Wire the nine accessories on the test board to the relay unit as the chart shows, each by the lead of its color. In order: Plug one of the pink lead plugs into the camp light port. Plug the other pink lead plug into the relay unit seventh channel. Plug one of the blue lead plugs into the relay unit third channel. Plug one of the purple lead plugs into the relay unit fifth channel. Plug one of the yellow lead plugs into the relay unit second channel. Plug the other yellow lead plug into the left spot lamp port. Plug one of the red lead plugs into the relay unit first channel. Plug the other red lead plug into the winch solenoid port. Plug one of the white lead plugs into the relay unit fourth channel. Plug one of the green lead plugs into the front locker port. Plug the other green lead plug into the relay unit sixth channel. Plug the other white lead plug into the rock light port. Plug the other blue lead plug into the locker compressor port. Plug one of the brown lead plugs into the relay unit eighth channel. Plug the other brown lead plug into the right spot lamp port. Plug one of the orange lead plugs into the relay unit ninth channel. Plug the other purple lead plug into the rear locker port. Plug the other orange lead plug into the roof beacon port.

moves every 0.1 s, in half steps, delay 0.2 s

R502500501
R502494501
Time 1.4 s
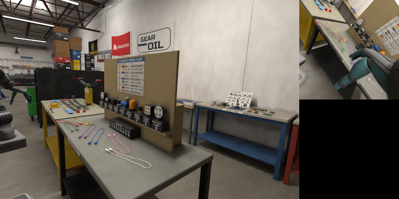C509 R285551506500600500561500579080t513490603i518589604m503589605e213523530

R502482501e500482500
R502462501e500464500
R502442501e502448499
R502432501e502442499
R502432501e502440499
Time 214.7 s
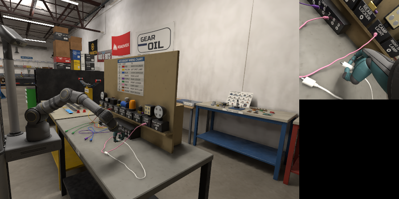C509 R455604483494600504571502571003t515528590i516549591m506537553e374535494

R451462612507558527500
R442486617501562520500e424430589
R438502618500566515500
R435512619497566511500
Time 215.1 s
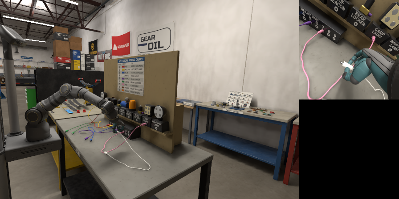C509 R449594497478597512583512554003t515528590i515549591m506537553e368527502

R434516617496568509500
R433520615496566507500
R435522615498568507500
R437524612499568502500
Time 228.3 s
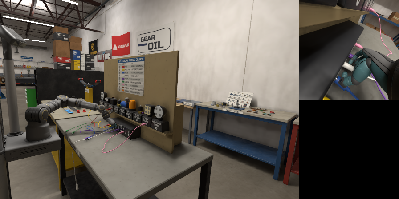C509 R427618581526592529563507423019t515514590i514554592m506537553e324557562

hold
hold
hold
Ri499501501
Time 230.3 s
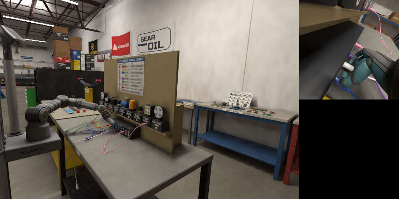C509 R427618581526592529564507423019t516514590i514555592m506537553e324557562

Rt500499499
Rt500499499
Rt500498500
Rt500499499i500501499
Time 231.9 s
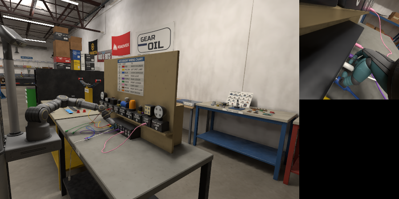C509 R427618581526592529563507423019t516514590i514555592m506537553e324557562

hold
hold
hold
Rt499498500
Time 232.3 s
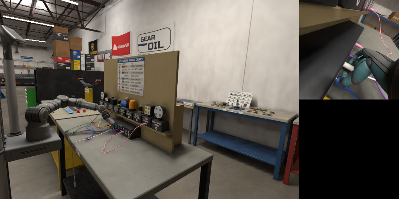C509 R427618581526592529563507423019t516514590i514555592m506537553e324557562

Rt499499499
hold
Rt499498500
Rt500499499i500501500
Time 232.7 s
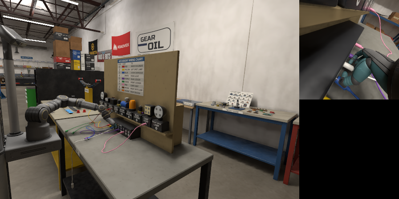C509 R427618581526592529563507423019t515514590i514555592m506537553e324557562

hold
hold
Rt500498500
hold
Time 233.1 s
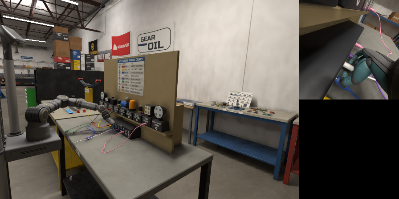C509 R427618581526592529563507423019t515514589i515555592m506537553e324557562

Rt499498500
hold
Rt499499499
hold
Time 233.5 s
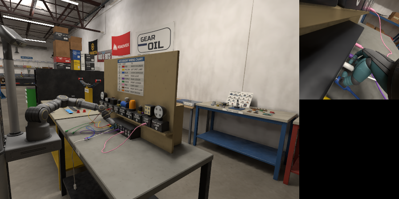C509 R427618581526592529563507423019t516514590i515555592m506537553e324557562

Rt499498500
Rt500499499
Ri500500501
Rt500498500
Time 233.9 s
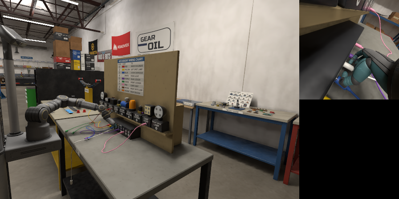C509 R427618581526592529563507423019t515514590i515555592m506537553e324557562

Rt500499499
Rt499498500
hold
hold
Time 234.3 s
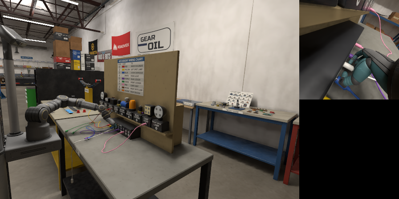C509 R427618581526592529563507423019t516514590i515554592m506537553e324557562

Ri499501500
Ri499501499
Rt500499499
hold
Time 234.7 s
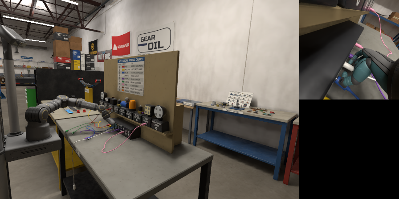C509 R427618581526592529563507423019t515514590i514554592m506537553e324557562

hold
hold
Rt500498500
Rt500499499
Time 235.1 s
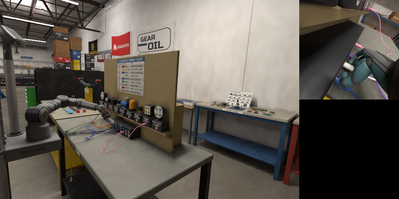C509 R427618581526592529563507423019t515514590i515555591m506537553e324557562

hold
Rt500498500
Rt500499499
Rt500498500
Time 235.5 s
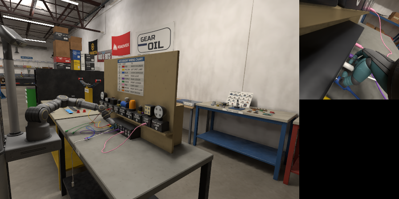C509 R427618581526592529564507423019t515514589i515555591m506537553e324557562

hold
Ri500501501
Ri499501501
hold
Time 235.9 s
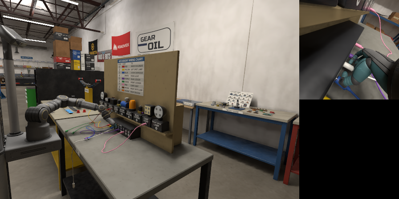C509 R427618581526592529563507423019t515514590i515555591m506537553e324557562

hold
hold
hold
hold
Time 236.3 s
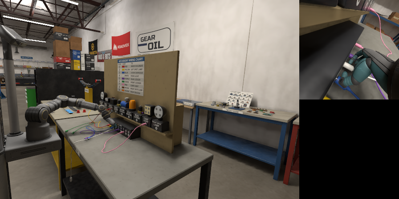C509 R427618581526592529563507423019t516514590i514555592m506537553e324557562

hold
hold
hold
Rt499498500
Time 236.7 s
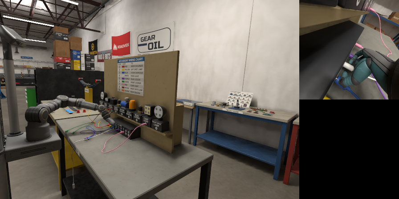C509 R427618581526592529563507423019t516514590i514555592m506537553e324557562

Rt500499499
hold
hold
Rt500498500
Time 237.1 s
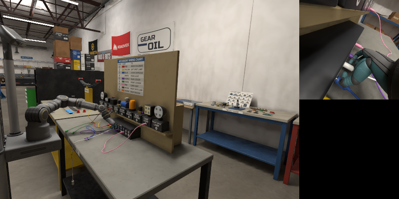C509 R427618581526592529563507423020t515514590i514555592m506537553e324557562

Rt500499499
hold
Rt500498500
Rt500499499i500500499
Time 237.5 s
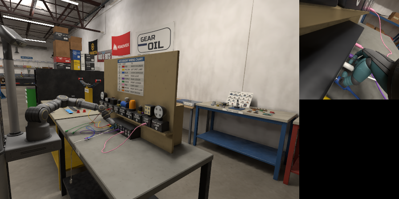C509 R427618581526592529563507423019t516514590i514555592m506537553e324557562

hold
Rt499498500
Rt500499499
Rt499499499
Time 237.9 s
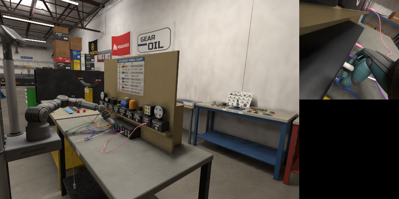C509 R427618581526592529563507423019t516514590i515555591m506537553e324557562

Rt499498500i500500501
Rt500499499
hold
Rt500498500
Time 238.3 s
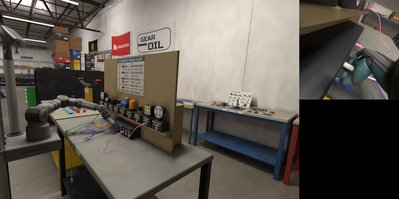C509 R427618581526592529563507423019t515514590i515555591m506537553e324557562

Rt500499499
hold
Rt499498500
Rt499499499
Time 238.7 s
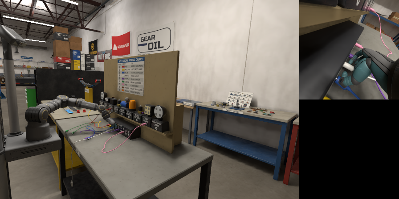C509 R427618581526592529563507423019t516514590i515554592m506537553e324557562

hold
Rt499498500
Rt500499500
hold
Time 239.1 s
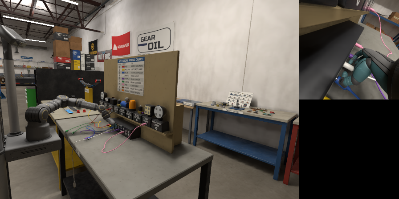C509 R427618581526592529563507423019t515514590i515554592m506537553e324557562

Rt500498500
Rt500499500i500501500
Rt499498500
hold
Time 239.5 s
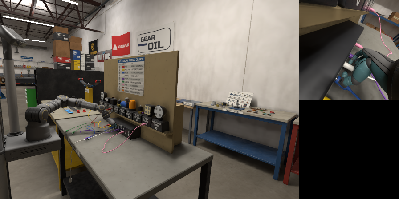C509 R427618581526592529563507423019t515514590i515554592m506537553e324557562

Rt499499499
hold
hold
Rt500499499
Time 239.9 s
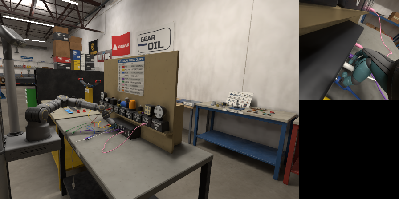C509 R427618581526592529563507423019t515514590i515554592m506537553e324557562

hold
Rt500498500
Rt500499500i499501500
hold
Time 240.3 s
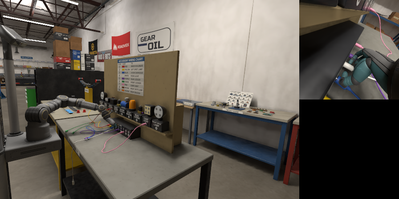C509 R427618581526592529563507423019t515514590i515554592m506537553e324557562

Rt499498500
Rt500499499
hold
hold
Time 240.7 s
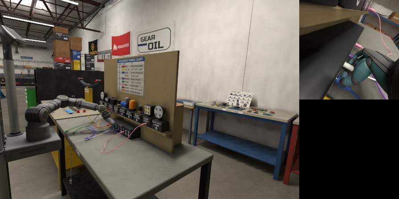C509 R427618581526592529563507423019t515514590i515554592m506537553e324557562

hold
hold
Rt500498500
hold
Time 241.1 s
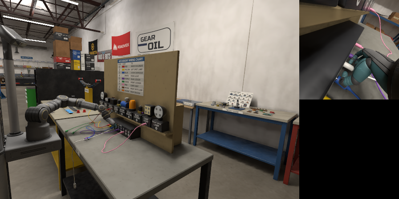C509 R427618581526592529564507423019t515514589i514555592m506537553e324557562

hold
hold
Rt500499499
hold
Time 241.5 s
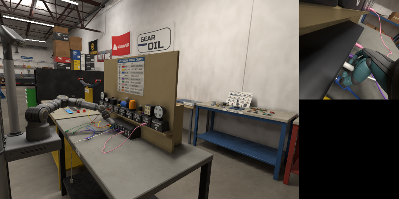C509 R427618581526592529563507423019t515514590i515554592m506537553e324557562

Rt499498500
Rt500499499
hold
hold
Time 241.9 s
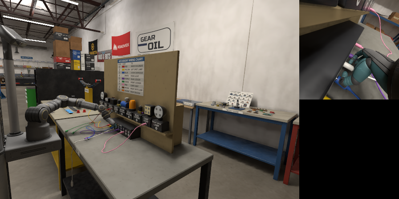C509 R427618581526592529563507423019t515514590i515555592m506537553e324557562

Rt500498500
hold
hold
hold
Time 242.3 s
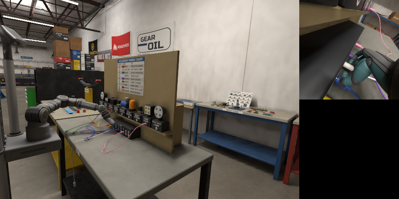C509 R427618581526592529564507423019t515514589i514555592m506537553e324557562

Rt500499499
hold
Rt499498500
Rt500499500
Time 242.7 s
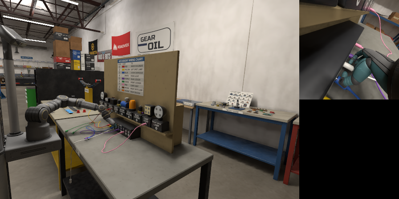C509 R427618581526592529563507423019t515514590i515554592m506537553e324557562

hold
Rt499498500i499501501
Rt500499499
hold
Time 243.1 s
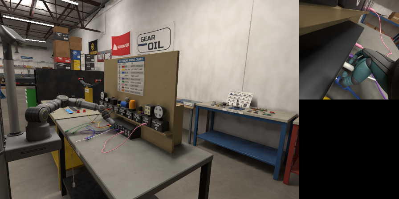C509 R427618581526592529563507423019t515514590i515554592m506537553e324557562

hold
hold
hold
Rt500498500
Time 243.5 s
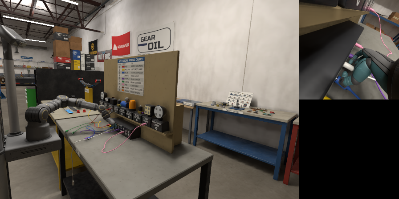C509 R427618581526592529563507423019t515514589i514555592m506537553e324557562

Ri500501500
hold
Rt500499499i500501499
hold
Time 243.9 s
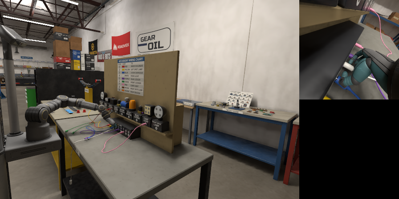C509 R427618581526592529563507423019t516514590i514555592m506537553e324557562

Rt499498500
Rt500499499
Rt499498500
hold
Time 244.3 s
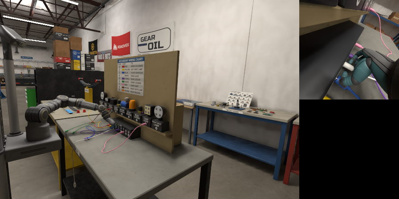C509 R427618581526592529563507423019t515514590i515555591m506537553e324557562

hold
Ri499501501
Rt500499499
hold
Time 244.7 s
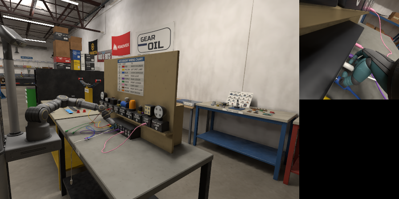C509 R427618581526592529563507423019t515514590i515555591m506537553e324557562

Rt500498500
Rt500499500
hold
Rt500498500
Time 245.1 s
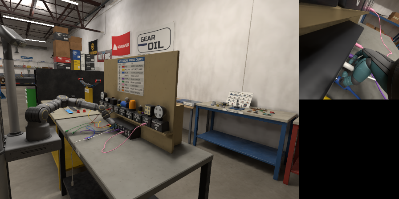C509 R427618581526592529563507423019t515514590i514555592m506537553e324557562

Rt500499499
hold
hold
Rt500498500
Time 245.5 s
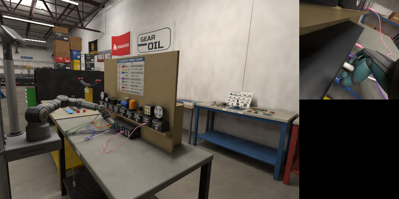C509 R427618581526592529563507423019t515514590i514555592m506537553e324557562

Rt500499499
hold
Rt500498500
Rt500499499
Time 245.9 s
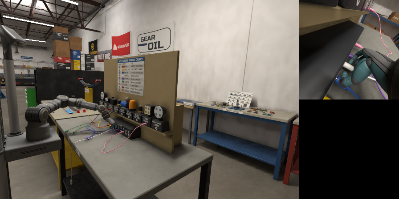C509 R427618581526592529563507423019t515514590i514555592m506537553e324557562

Rt500498500
Rt500499499
hold
Rt500498500i500500501
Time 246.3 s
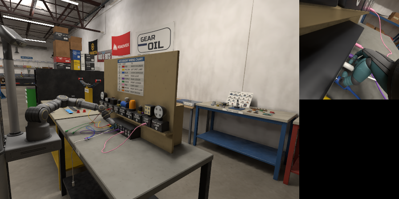C509 R427618581526592529563507423019t516514590i514555592m506537553e324557562

Rt500499499
hold
Ri500500499
Rt500498500i500500499
